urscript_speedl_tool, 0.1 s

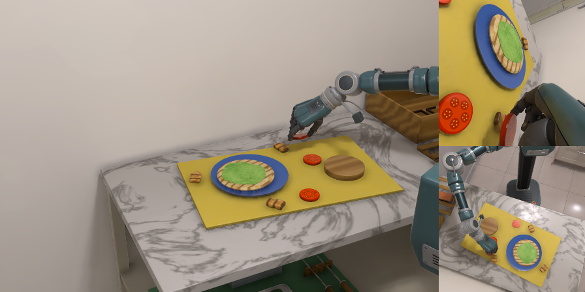R 234 848 1557, -19 89 41, -91 -1 -41, 33, tips 15 14 125, 15 80 126, 6 44 72, -10 40 65, -21 39 58. Base. Camera 920, -1 49 87, 100 1 0

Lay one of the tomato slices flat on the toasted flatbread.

speedl(in_tool([0.017, 0.239, -0.006, -0.13, -0.10, -0.16]), a=5)
rq_move(209)
set_thumb([-0.001, 0.014, 0.002])
set_index([0.000, -0.010, 0.000])
set_middle([0.000, 0.000, 0.000])
set_ring([0.000, 0.000, 0.000])
set_little([0.000, 0.000, 0.000])
set_base([0.000, 0.000, 0.00])
